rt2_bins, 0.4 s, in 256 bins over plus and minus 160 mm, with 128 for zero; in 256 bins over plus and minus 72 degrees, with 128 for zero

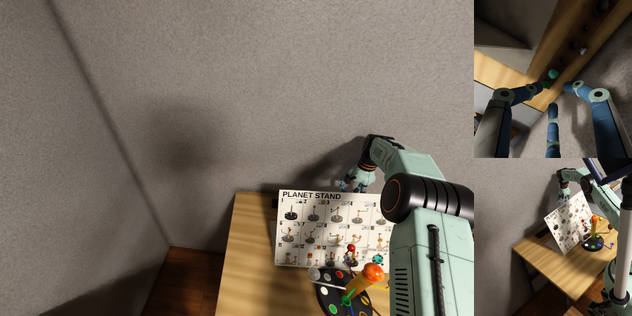R 631 -224 144, 0 -4 -100, 100 6 0, 38, tips 0 -27 146, 23 13 147, -23 14 147. Base. Camera 58 221 733, 79 10 -61, 12 -99 0

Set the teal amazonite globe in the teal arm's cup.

0 130 124 82 128 128 131 187 128 128 128 128 128 128 128 128 128 128 128 128
